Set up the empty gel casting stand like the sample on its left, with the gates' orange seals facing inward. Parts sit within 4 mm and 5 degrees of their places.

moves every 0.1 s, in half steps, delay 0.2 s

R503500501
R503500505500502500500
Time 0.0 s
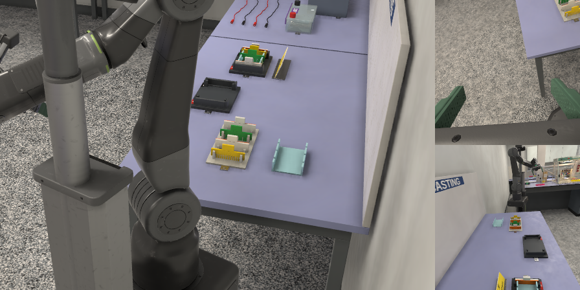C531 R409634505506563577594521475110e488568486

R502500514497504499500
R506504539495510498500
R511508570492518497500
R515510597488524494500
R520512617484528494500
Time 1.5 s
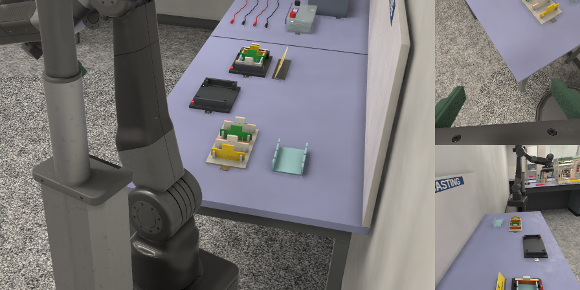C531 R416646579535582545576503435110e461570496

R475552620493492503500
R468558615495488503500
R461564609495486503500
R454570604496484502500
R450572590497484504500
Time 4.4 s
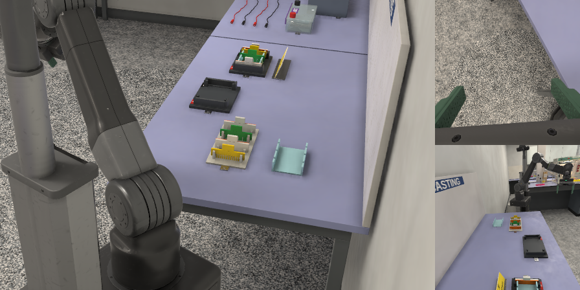C531 R402676638528588539581500441110e425593540

B482547446
B481550442
B479553438
B478557434
B477561431
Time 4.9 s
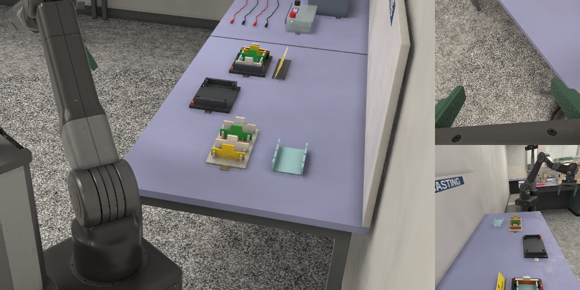C531 R411676654536588533568500427110e414593555

B476563428
B476565425
B475567423
B475569421
B474570420
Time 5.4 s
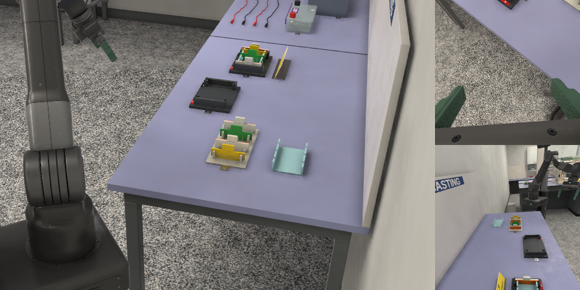C531 R427676673543588522546500411110e404592577

B474571419
B474571419
B474571418
B474571418
B474571419
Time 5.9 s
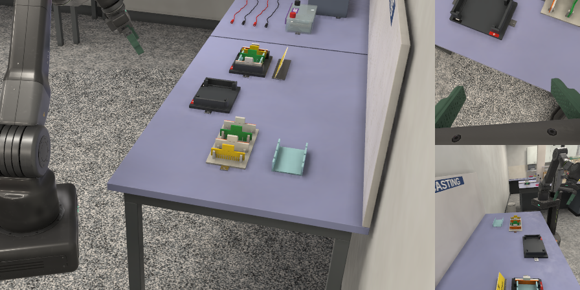C531 R451676688548588509518500402110e400592603

B475570420
B475568422
B475566424
B476564426
B477562428
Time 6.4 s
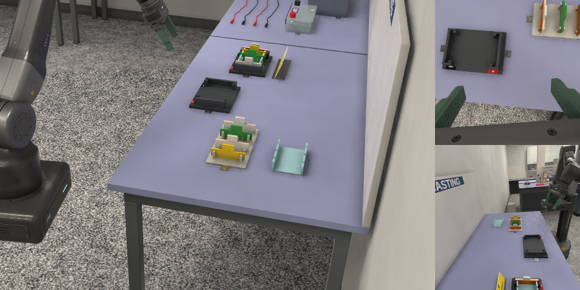C531 R478676696548588494489500401110e404592629

B478560432
B478556435
B479553439
B480549443
B482546448
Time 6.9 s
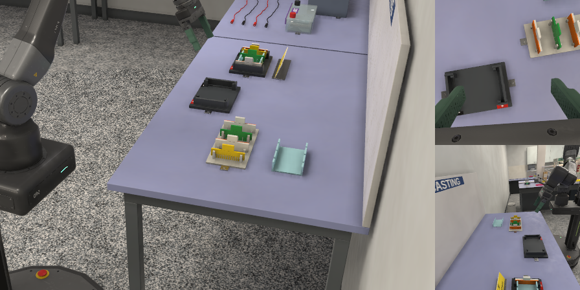C531 R504676695544588481462500408110e413592649

B484541452
B485537456
B487533462
B488528467
B490523473
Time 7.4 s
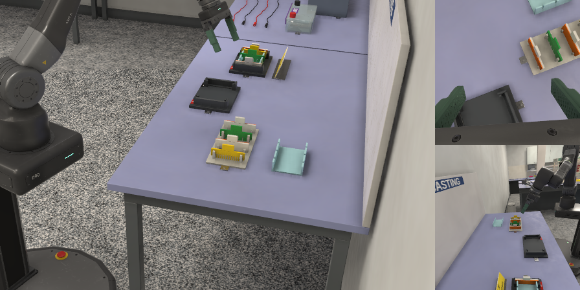C531 R519676692541588474447500415110e423592662

B492518478
B494514484
B496509490
hold
hold
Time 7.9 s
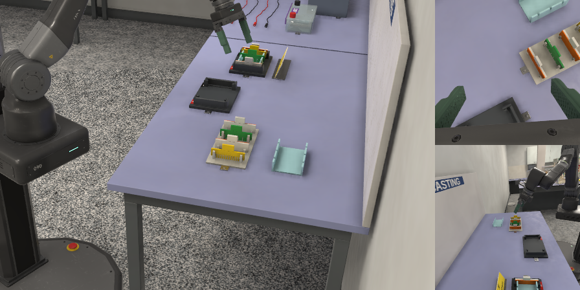C531 R526676689539588471440500420110e427592667

hold
R503502493503502501500
R507506486507506500500
R517516463516514499500
R526524438526522500500
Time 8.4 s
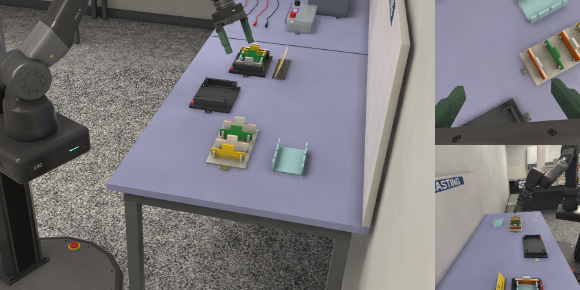C531 R527677688538588472439501421110e428592666

R537532417534528502500
R543538408538534504500
R545540404540538507500
R546540401541538509500
R546538401540538510500
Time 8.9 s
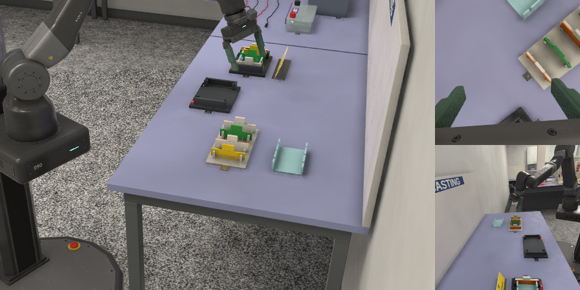C531 R536685670531594488422519441110e437594654

R544538402538538511500
R544536402538538514500
R544536402537540517500
R544538402535540518500
R544538405535538520500
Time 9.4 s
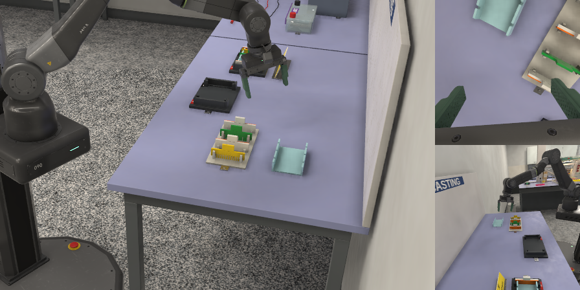C531 R550696641520597517404522485110e452604636

R542536406533536522500
R539538413530532521500
R529542434523526516500
R517544456515518512500
R508532478
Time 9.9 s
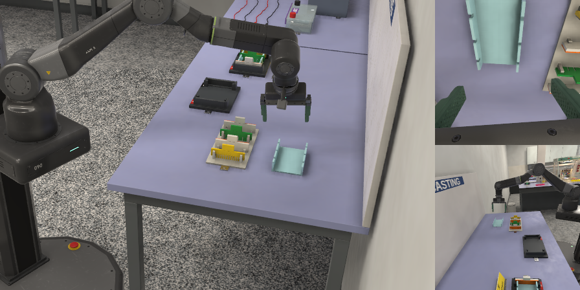C531 R561708618511592538402503520110e467626618

R502520492503502501500
hold
R497500499500500500500
R497498499
hold
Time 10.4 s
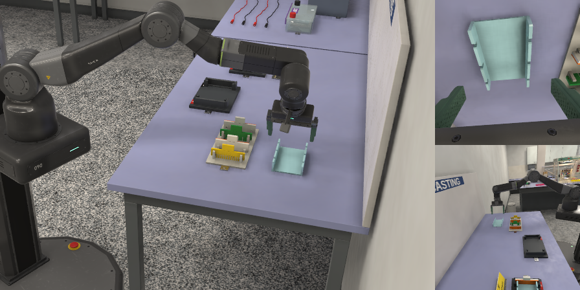C531 R562713615510591541403500524110e470632615

hold
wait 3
R497496502
hold
hold
hold
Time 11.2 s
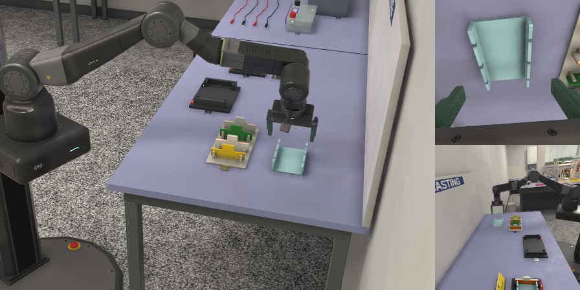C531 R562713615510591541403500523110e470632615

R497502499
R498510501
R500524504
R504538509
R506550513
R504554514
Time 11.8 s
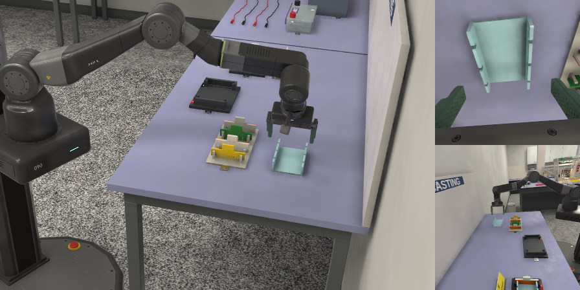C531 R563717616510591541403500523110e471635616

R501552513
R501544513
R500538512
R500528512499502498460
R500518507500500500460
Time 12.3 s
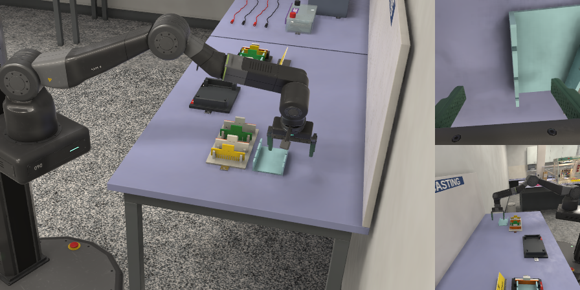C531 R564730620510591541403500523110e474642617

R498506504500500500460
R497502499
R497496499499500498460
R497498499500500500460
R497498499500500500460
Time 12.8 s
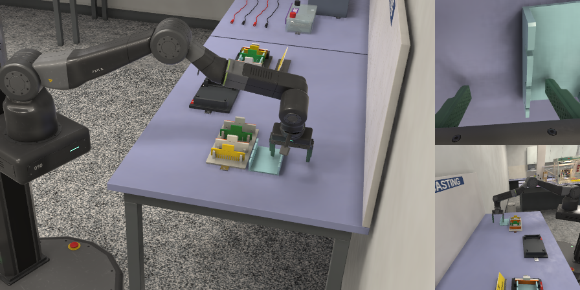C531 R565734621510591541403500524074e475644618

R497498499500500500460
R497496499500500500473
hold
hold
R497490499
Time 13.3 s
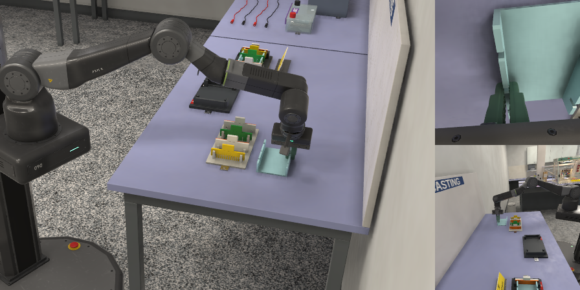C531 R565734621510591541403500524005e475644618

R497480499
R497458499
R497436499
R497424502
R494424509
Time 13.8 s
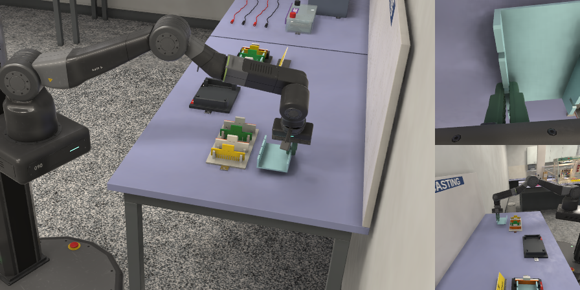C531 R565726621510591541403500524005e474640618

R483444530
R474466552
R462486582
R453494604
R446496616
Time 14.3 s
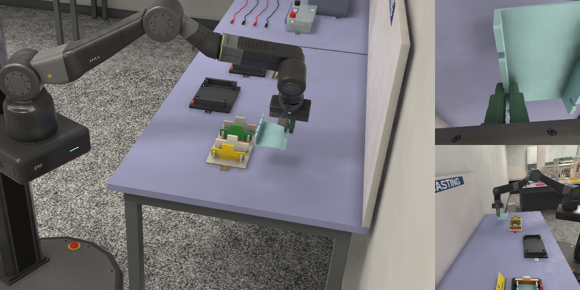C531 R559715635510591541403500524005e468627624

R444496617
R444496617
R446498618
R446498618
R446498616
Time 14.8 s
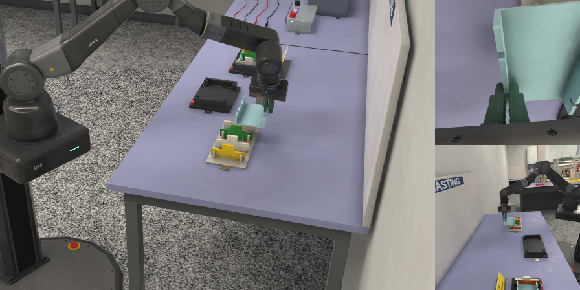C531 R547715663510591541403500524005e459614641

R446496616
R446496618
R446496618
R447498617
R446498616
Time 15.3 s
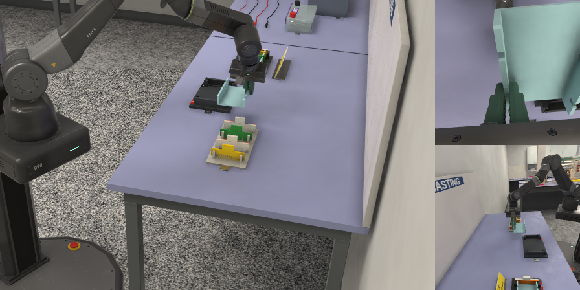C531 R533715695510591541403500524005e451608657

R448498612
R456504595
R466516572
R480528539
R491534515
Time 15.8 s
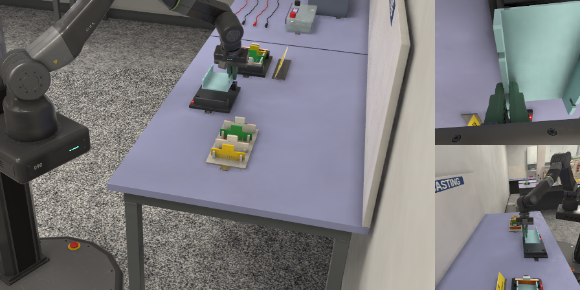C531 R521717723510591541403500524005e444609671

R497526502
R497514499
hold
hold
R499498498
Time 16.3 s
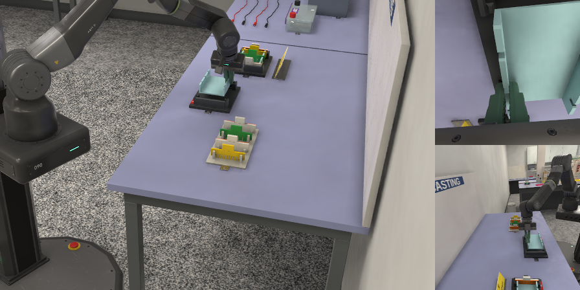C531 R520723724510591541403500524005e445612673

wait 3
R499498498
hold
hold
R499498498
hold
hold
R498498497498498501500
R496500498
R496504498
R496508498
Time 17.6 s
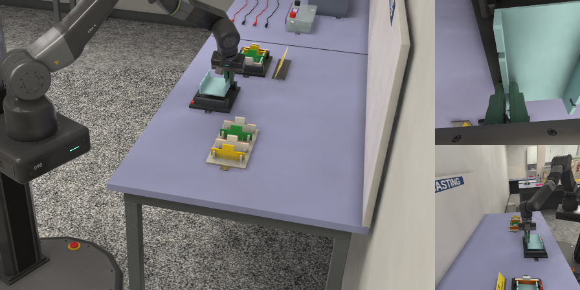C531 R521723723509591540403500523005e446612673

R499514498
R499518498
R499520498
R497522499
R497520499
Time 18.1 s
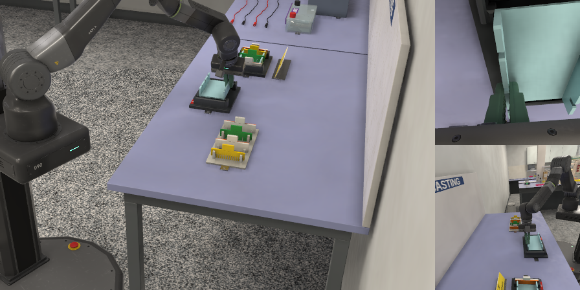C531 R520727723509591540403500523005e447614674

R497516499
R499508498
R499502498
hold
hold
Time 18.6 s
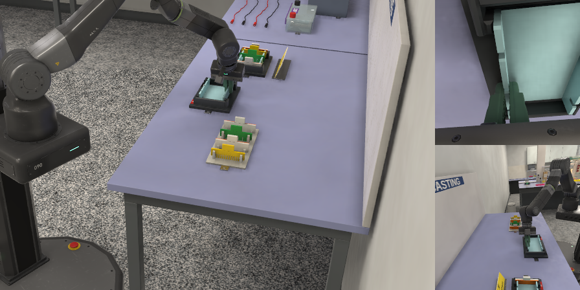C531 R520731724509591540403500523005e448616675

R499500498500500500514
hold
hold
hold
hold
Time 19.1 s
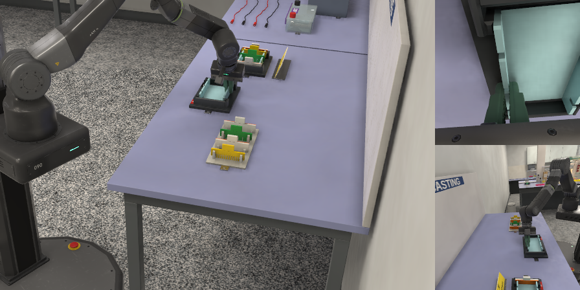C531 R520731723509591541403500523019e448617675

R497498499
hold
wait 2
R499494498
R499484498
R499464498
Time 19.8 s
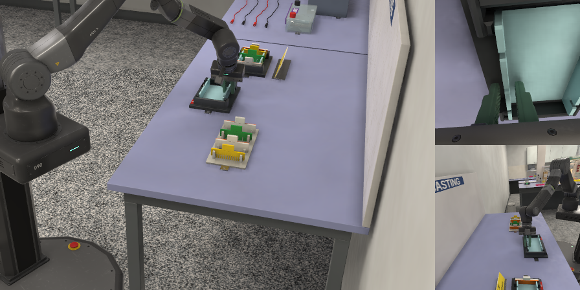C531 R520731723509591540403500523019e448616675

R497446499
R498436497498500501500
R498436489497500502510
R500452467492500503500
R500472441483500504519
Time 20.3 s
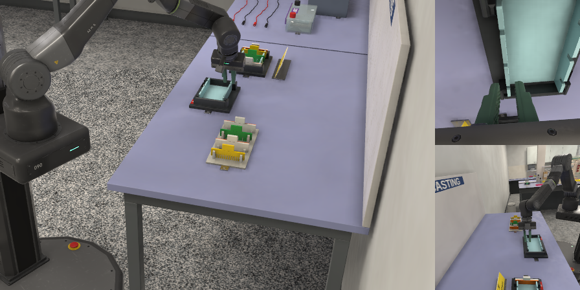C531 R520718723509592539403499523019e444610672

R501490409473500506500
R500496386467500507510
R501500373465500508500
R502500370462500508509
R501498369462500508500
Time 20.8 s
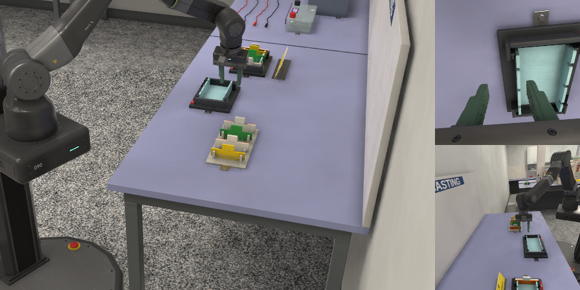C531 R521715695503599514403499523056e444606666

R501496369462500508500
R501496369460500509500
R501498369460500509500
R501496369460500509500
R501496373462500508500
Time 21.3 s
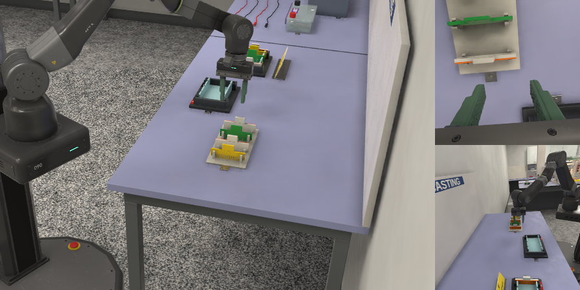C531 R521714660495598479403500523057e448606659

R501496387467500507500
R499496406473500506500
R499496439481500503500
R499498469489500502500
R498498489
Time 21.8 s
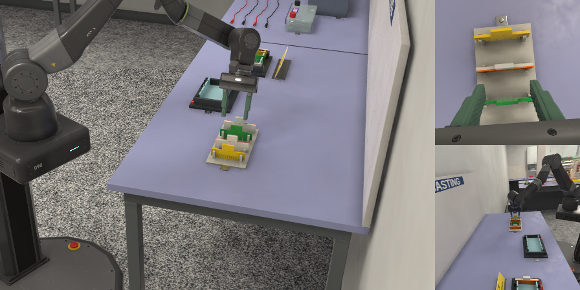C531 R522713637490590458403500524057e452608653

hold
hold
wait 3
R496500500
hold
hold
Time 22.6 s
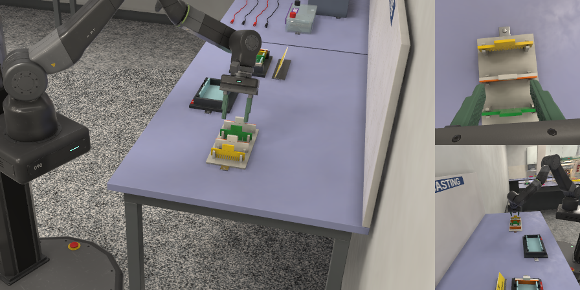C531 R522713636489589456403500524057e453609653

hold
R499502498
R497510495
R495528489
R494542483
R494550480
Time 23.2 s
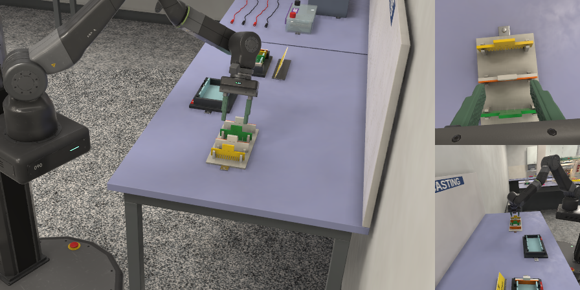C531 R521718635489589456403500524057e454610652

R494548480499500498460
R496534486499500498460
R496516493500500500460
R496504498
R497500499500500500460
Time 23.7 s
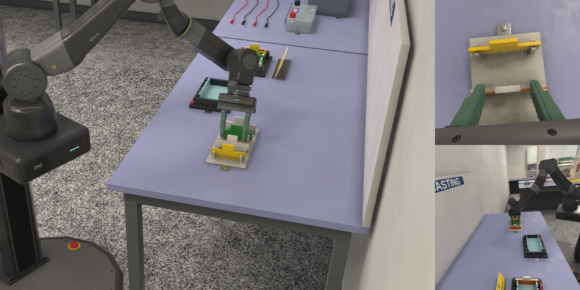C531 R521727631489589456403500524049e457615652

R497498499499500498469
hold
hold
hold
hold
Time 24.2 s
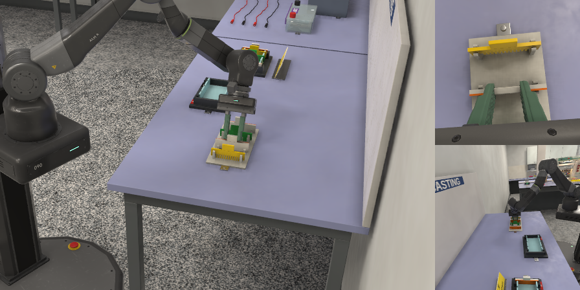C531 R521727631489589455403500524031e457615652

R497494499
R497484499
R498462501
R498442501
R498430501
R496432505500504500500
R494448523500520500500
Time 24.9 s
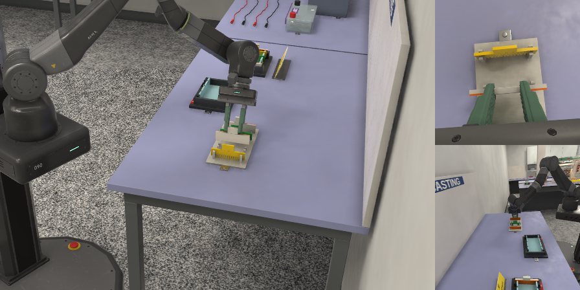C531 R521714631490589455403501524031e453609651

R489468545500540500500
R486486574501562502500
R481496596501580502500
R480500608500592500500
R478500614500596500500
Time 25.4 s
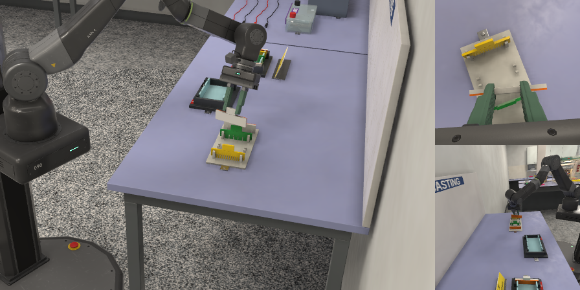C531 R518709649469589466427501568031e454612655

R479498616503596501500
R483498618503596501500
R486498619503596501500
R488498617500596500500
R489498619500598500500
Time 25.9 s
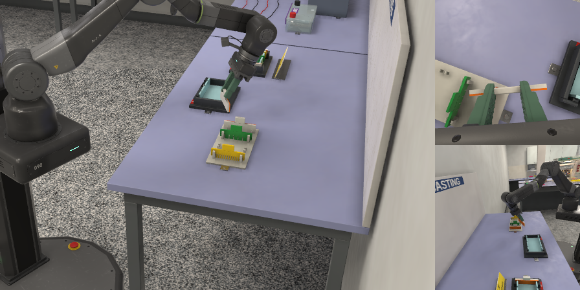C531 R514709677454589498497500600031e457619661

R492498620502598499500
R494498616503598498500
R494498616502596499500
R496498615502596499500
R499498613502598499500
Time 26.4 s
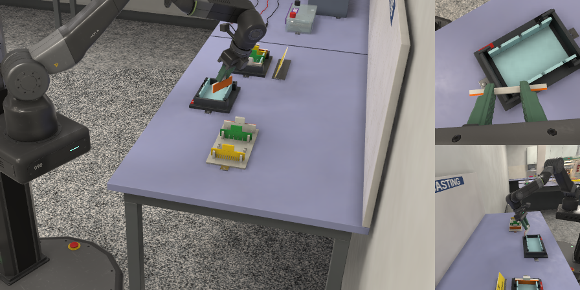C531 R513709708469589534575501566031e451613665

R500498607502596499500
R500500603502590499500
R499508584502576499500
R500516559502556499500
R501528531501532497500
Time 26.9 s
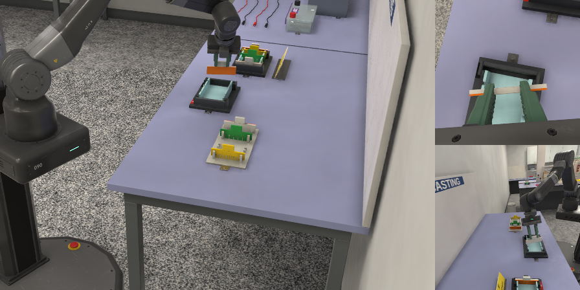C531 R513710735503589546600501491031e439607675

R498534511499514498500
R498526501
R499514498
R499506498
hold
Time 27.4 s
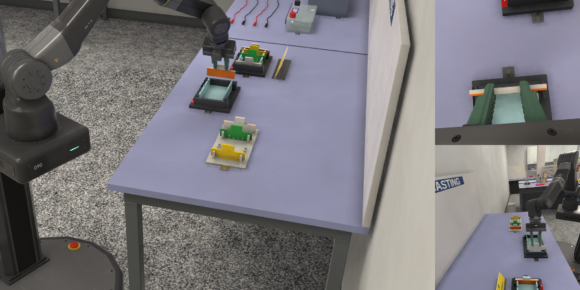C531 R513716740510589545597500476031e439609679

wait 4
R501498497
hold
hold
hold
R498498497
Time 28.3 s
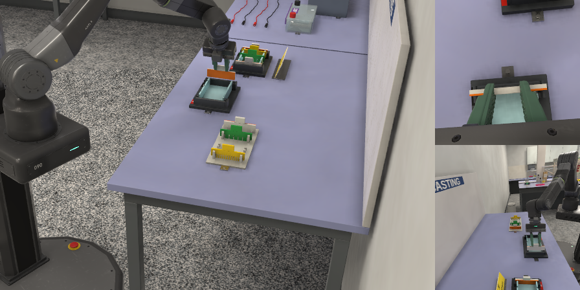C531 R513717740510589545597500477031e439610679

R497498495502500499500
R497500495
R498504494
R500512496
R499518498
R497520499
